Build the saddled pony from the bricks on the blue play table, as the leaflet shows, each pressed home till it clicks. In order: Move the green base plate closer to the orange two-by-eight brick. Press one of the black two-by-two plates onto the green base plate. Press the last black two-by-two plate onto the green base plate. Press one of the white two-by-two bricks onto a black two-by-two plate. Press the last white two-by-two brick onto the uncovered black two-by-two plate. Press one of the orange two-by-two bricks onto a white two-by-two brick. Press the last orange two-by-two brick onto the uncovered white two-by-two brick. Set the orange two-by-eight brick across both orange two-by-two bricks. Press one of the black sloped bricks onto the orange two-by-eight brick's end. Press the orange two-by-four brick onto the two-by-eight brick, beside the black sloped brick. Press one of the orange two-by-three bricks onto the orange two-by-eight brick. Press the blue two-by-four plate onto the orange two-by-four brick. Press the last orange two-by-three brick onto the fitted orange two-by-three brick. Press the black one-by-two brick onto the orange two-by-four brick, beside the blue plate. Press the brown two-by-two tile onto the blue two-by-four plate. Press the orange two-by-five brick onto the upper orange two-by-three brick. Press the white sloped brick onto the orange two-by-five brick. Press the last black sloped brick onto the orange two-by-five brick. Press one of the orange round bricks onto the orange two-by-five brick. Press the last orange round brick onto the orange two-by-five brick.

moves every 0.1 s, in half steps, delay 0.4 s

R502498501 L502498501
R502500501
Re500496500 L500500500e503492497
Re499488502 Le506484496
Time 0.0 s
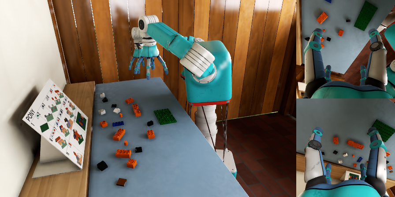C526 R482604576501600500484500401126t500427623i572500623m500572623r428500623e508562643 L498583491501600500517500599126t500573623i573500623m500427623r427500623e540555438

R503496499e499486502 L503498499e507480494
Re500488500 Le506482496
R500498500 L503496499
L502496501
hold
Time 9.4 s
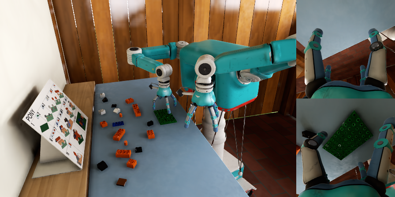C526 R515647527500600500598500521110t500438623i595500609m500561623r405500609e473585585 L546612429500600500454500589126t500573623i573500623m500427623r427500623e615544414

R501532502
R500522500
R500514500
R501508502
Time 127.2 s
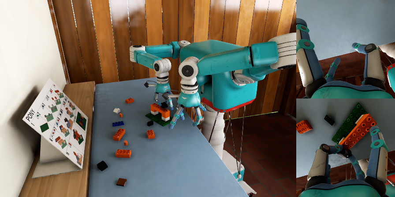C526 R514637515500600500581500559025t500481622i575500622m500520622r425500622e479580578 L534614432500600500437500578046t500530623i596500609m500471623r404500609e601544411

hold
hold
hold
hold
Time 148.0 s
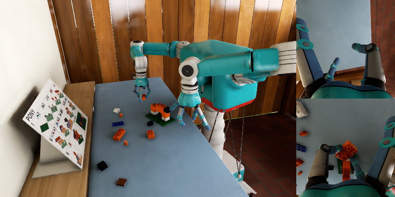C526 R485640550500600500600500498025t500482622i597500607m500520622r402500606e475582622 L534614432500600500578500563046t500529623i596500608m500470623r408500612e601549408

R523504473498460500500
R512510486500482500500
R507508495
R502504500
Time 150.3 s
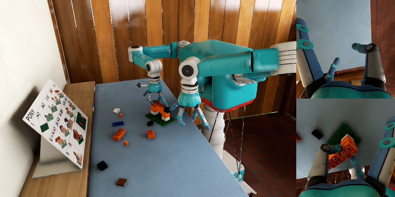C526 R502641530500600500577500563025t500482622i597500607m500520622r402500606e474585597 L534614432500600500578500563046t500529623i596500608m500470623r408500612e601549408

hold
hold
hold
hold
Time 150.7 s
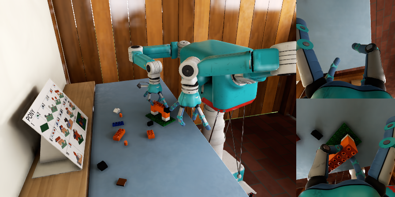C526 R502643530499600500577501563025t500482622i597500607m500520622r402500606e474585597 L534614432500600500578500563046t500529623i596500608m500470623r408500612e601549408

hold
R502510502t500512495m500482492
R502506502t500500499i499500500m500499500
R502502500t500499500i499500500m500501500
R502500500t500498500i501500499m500502500
R502498502t500497500m500503500
R502496502t500493500i502500498m500506500
Rt500492500i501500500m500506500r502500502
Rt500494501i500500501m500505501
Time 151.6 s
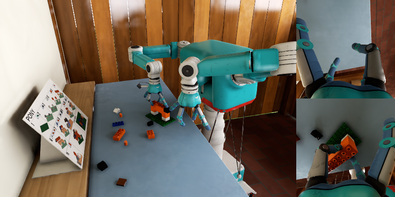C526 R502643530500600500577500564029t500480622i594500609m500522622r401500606e474585597 L534614432500600500578500563046t500529623i596500608m500470623r408500612e601549408

R500498500i500500501r502500502
Ri499500501r502500502
Rr503500502
hold
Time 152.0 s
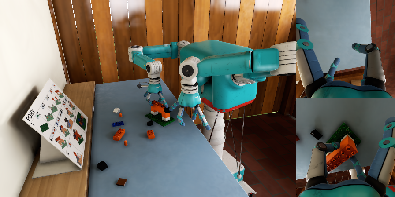C526 R502643530500600500577500563042t500472622i597500608m500527622r402500606e474585597 L534614432500600500578500563046t500529623i596500608m500470623r408500612e601549408

R502490500i501500499r503500503
R502472500i502500498r501500502
R502462500
R502464500
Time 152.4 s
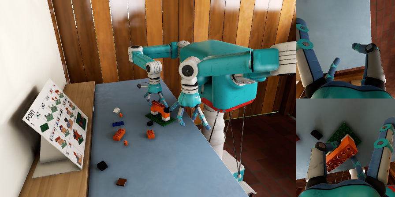C526 R502643530500600500577500564046t500470623i595500609m500529623r402500607e474585597 L534614432500600500578500563046t500529623i596500608m500470623r408500612e601549408

R502476502r499500499
R500488502
hold
hold
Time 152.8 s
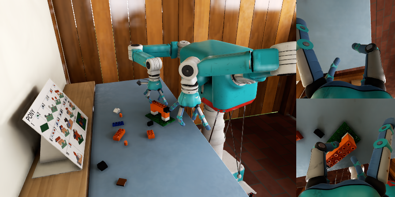C526 R502637530500600500577500563046t500470623i595500610m500529623r405500609e474582597 L534614432500600500578500563046t500529623i596500608m500470623r408500612e601549408

R502498500
Rt500498501m500503501
Rt500488503m500513503
Rt500473503m500528503
Rt500467500m500536499
Rt500472497m500531496
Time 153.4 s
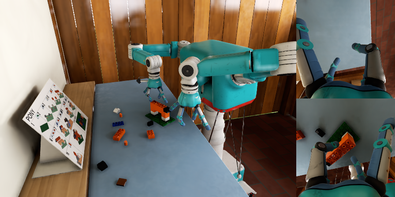C526 R502635530500600500577500563046t500470623i595500610m500529623r405500610e474581598 L534614432500600500578500563046t500529623i596500608m500470623r408500612e601549408

Rt500484497m500518496
Rt500490498m500508498
Rt500495499
hold
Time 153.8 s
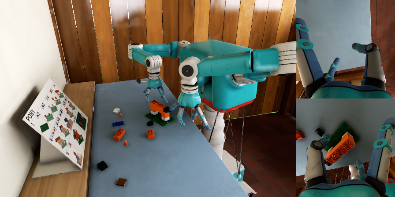C526 R502635530500600500577500563107t500440626i595500610m500560626r405500610e474581598 L534614432500600500578500563046t500529623i596500608m500470623r408500612e601549408

R490494496500512500500t500510500m500491500r499500499
R471488489500532500500t500513500m500488500
R446486481500556500500t500511499m500489499
R422492471498576500500t500508499m500490499
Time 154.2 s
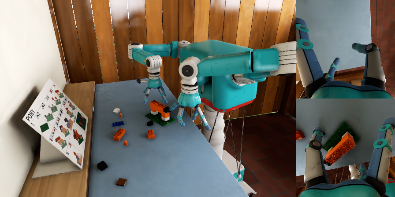C526 R502635530500600500577500563126t500426623i595500610m500572623r405500610e474581598 L534614432500600500578500563046t500529623i596500608m500470623r408500612e601549408

R405500464498586500500t500507500m500489500
R397510463500590500500t500506500m500488500e504500478
R395522463500592502500t500506500i501500499m500488500e505506468
R397532463500592502500t500506500m500488497
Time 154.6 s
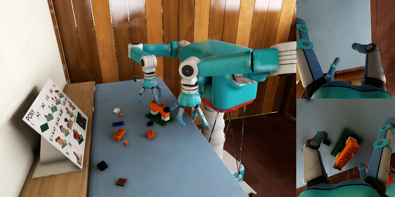C526 R493634527500600500593500536107t500439623i595500610m500560623r405500610e474580597 L534614432500600500578500563046t500529623i596500608m500470623r408500612e601549408

R406542466500590500500t500507500m500488493
R418542470500590502500t500508500m500487489
R431538475500590502500t500508498i502500498m500488491
R444532481500590502500t500508496m500496495
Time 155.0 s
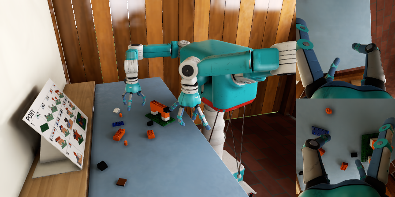C526 R470638519500600500595500468085t500448623i595500610m500546623r405500610e475581592 L534614432500600500578500563046t500529623i596500608m500470623r408500612e601549408

R461528488500574502500t500510493m500496498
R479522493500546502500t500512490
R492514497498522502500t500511494m500496499
R498506500t500507499i500500499m500489495r501500500
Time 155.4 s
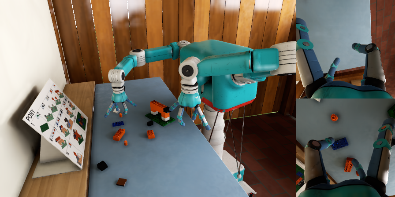C526 R453647512501600501553500415059t500457622i594500610m500530612r405500610e478587581 L534614432500600500578500563046t500529623i596500608m500470623r408500612e601549408

R500500500t500497502i502500498m500501500r498500498
Rt500499497m500503501r498500498
hold
Rt500501498m500498499
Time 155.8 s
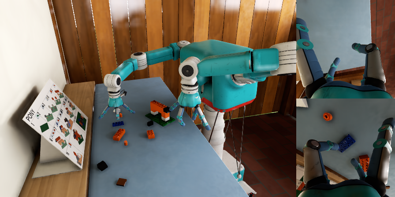C526 R449652511500600500524500403042t500471613i594500611m500527611r405500610e480591576 L534614432500600500578500563046t500529623i596500608m500470623r408500612e601549408

Rt500505498i501500499m500489495r499500499
Rt500499500i503500497m500499500r497500497
Rt500501500i502500498m500504502r498500498
R502504502t500499501i502500498m500507503
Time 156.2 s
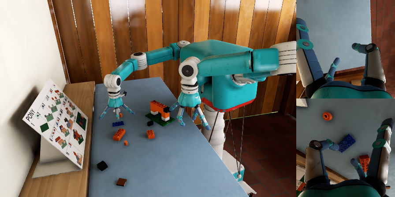C526 R449652510500600500524500403043t500471611i593500611m500527611r407500611e480591576 L534614432500600500578500563046t500529623i596500608m500470623r408500612e601549408

R500518502r498500498
R500532502i504500496r498500498
R500538502r496500496e503516492
R502538500
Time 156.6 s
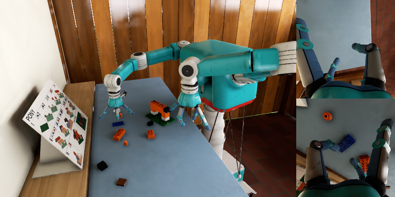C526 R449652510500600500524500403038t500472611i592500612m500524610r407500612e480591576 L534614432500600500578500563046t500529623i596500608m500470623r408500612e601549408

R502532500
R502526500
R502518502
R502510502
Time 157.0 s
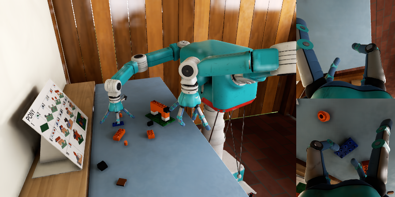C526 R448660511500600500524500403042t500472611i592500612m500528611r408500612e481594575 L534615432500600500578500563046t500529623i596500608m500470623r408500612e601549408

Ri504500496r496500496
Rr495500496 L500498500
Ri505500495r495500495
R500504500r497500497
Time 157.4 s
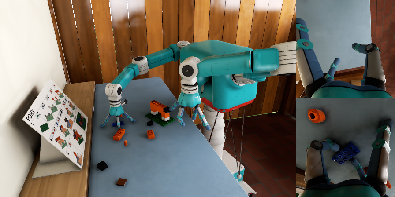C526 R448665511500600500524500403042t500472611i592500612m500528611r408500612e482597574 L534614432500600500578500563046t500529623i596500608m500470623r408500612e601549408

Ri505500495m500500501r497500497
Ri505500495r498500498
Rt500505501i503500497m500496501
R500506502i502500498
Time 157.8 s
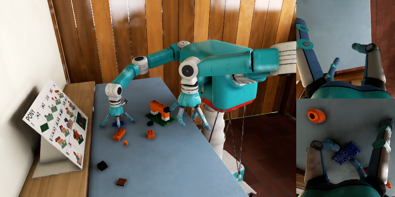C526 R448665511500600500524500403042t500472611i593500611m500528610r406500610e482598574 L534614432500600500578500563046t500529623i596500608m500470623r408500612e601549408

Rm500496501
R502506502t500503501m500496501
Rm500496501
Rt500503501m500496501
Rm500496501
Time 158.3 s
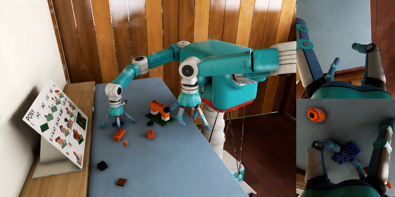C526 R448665511500600500525500403038t500475611i594500610m500526610r406500611e482598574 L534614432500600500578500563046t500529623i596500608m500470623r408500612e601549408

Rt500501499m500496498
Rt500506496i499500500m500488493r500500499
Rt500512492i497500502m500481487r502500502
R502500502t500513492i495500504m500481487r505500504
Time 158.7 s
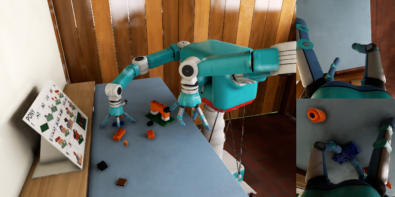C526 R448665511500600500524500403029t500478611i594500610m500521611r406500611e482598574 L534614432500600500578500563046t500529623i596500608m500470623r408500612e601549408

R502494500t500514492i493500505m500480487r506500505
R502486500i493500505r507500505
R502480502t500514491i494500504m500479486r506500505
R500480502m500479485r504500503
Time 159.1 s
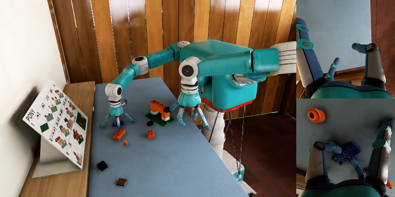C526 R448665511500600500524500403027t500479610i594500611m500519609r407500611e482598574 L534614432500600500578500563046t500529623i596500608m500470623r408500612e601549408

R500486500r504500503
R502492500
Ri503500498r501500501
hold
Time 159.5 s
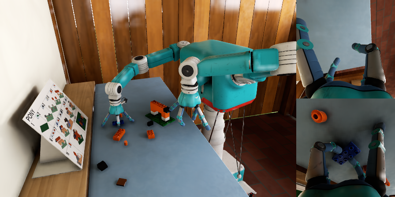C526 R448663511500600500524500403027t500480610i583500619m500520610r413500616e481597574 L534614432500600500578500563046t500529623i596500608m500470623r408500612e601549408

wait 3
R512476502502498500500
R528454505502494500500
R549438508500488500500
R571432510498484500500e479458541
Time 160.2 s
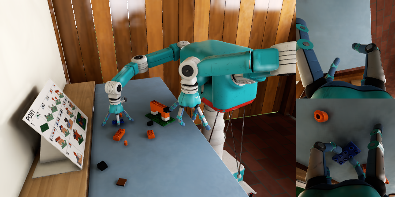C526 R448662511500600500524500403027t500480610i582500620m500520610r416500618e481596575 L534614432500600500578500563046t500529623i596500608m500470623r408500612e601549408

R585428512500484500500
R593428513500482500500
R599434514500482500500
R605444515500482498500
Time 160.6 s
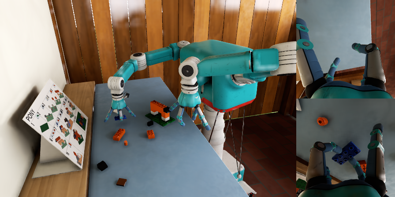C526 R452655511500600501528501404027t500480610i582500620m500520610r416500618e479591580 L534614432500600500578500563046t500529623i596500608m500470623r408500612e601549408

R609466514500482498500
R611488514500482500500e503486494
R605502515500482500500
R593508513500482498500
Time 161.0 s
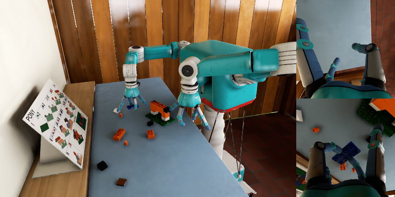C526 R474639515499600500542500409027t500480610i582500619m500520610r416500618e476582587 L534614432500600500578500563046t500529623i596500608m500470623r408500612e601549408

R577514511502482498500
R558512507500484500500
R538514504500488500500
R520514503
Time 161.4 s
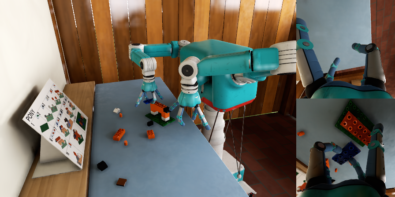C526 R497635518499600500554500416027t500480610i582500619m500520610r416500618e476579587 L534614432500600500578500563046t500529623i596500608m500470623r408500612e601548408

R508510501500498498500
R502504500
hold
hold
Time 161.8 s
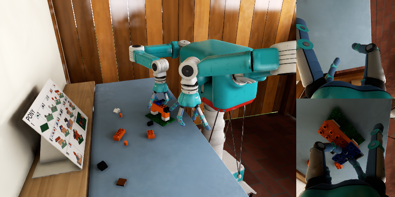C526 R511638520499600500563500422027t500480610i582500619m500520610r416500618e477581584 L534614432500600500578500563046t500529623i596500608m500470623r408500612e601549408

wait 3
R500498500
R498500502
R498502502
R500502502
R500502500
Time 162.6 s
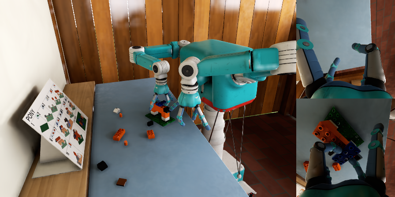C526 R511640520500600500564500423027t500480610i582500619m500520610r416500618e477583584 L534614432500600500578500563046t500529623i596500608m500470623r408500612e601549408

R502504500
R502506500
R502506500
hold
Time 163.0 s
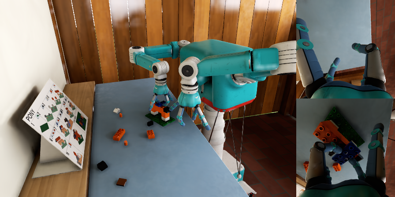C526 R511641520500600500564500423027t500480610i583500619m500520610r416500618e477583584 L534614432500600500578500563046t500529623i596500608m500470623r408500612e601549408

R502508500
hold
hold
hold
hold
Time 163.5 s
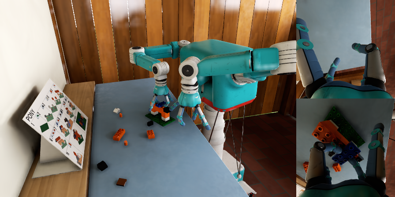C526 R511642520500600500564500423027t500479610i583500619m500519610r416500618e477584584 L534614432500600500578500563046t500529623i596500608m500470623r408500612e601549408

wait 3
R502506500t500507496i501500499m500488494
R502502500t500501500i501500500m500499500r499500500
R500500500t500498500m500501500
R500498502t500497500i501500499m500503500
Rt500497500m500503500
R502496500r501500501
R502488500m500502500
R502480500i503500499r498500499
R502476500i507500495m500502501r493500495
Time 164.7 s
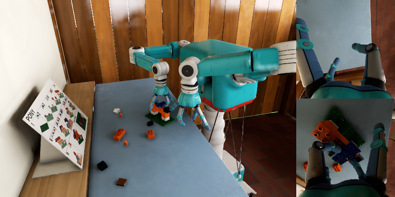C526 R511642520500600500564500423031t500477610i583500619m500521610r416500618e477584584 L534614432500600500578500563046t500529623i596500608m500470623r408500612e601549408

R502476500t500500501i509500494r492500494
Ri508500494r495500496
Rr496500497
Ri503500497
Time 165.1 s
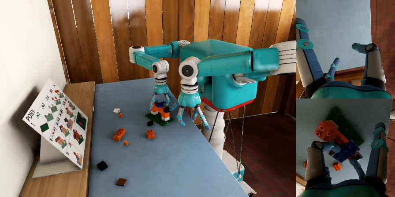C526 R511639520500600500564500423034t500475610i585500617m500523610r415500618e477583584 L534614432500600500578500563046t500529623i596500608m500470623r408500612e601549408

Ri503500497
Rt500504500i504500497m500496500r494500495
Rt500512500m500488500
Rt500503498i501500499m500495497r497500497
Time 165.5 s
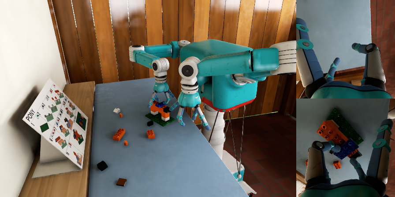C526 R511637520500600500564500423036t500475611i593500612m500524611r410500614e477581584 L534614432500600500578500563046t500529623i596500608m500470623r408500612e601549408

R500496502t500501500i501500499m500498500
Rt500502500m500496500r499500499
Rt500502501m500497502
R502498500t500504500m500496500
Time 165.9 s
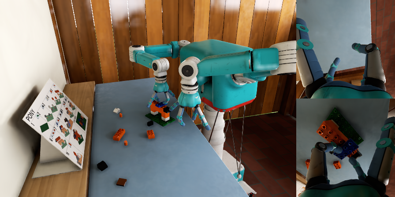C526 R511637520500600500564500423022t500482611i596500609m500518611r405500609e477581584 L534614432500600500578500563046t500529623i596500608m500470623r408500612e601549408

Rt500502499m500497498
Rt500508495i496500503m500488492r504500503
Rt500501499i500500501m500497499r501500500
Rt500505497i497500503m500493496r503500503
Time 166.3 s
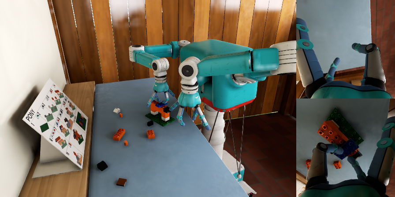C526 R511637520500600500564500423018t500484611i596500608m500515611r404500608e477581584 L534614432500600500578500563046t500529623i596500608m500470623r408500612e601549408

Rt500499502i502500499m500502503r498500499
Rt500499503m500505504r498500499
hold
R502498500i501500499
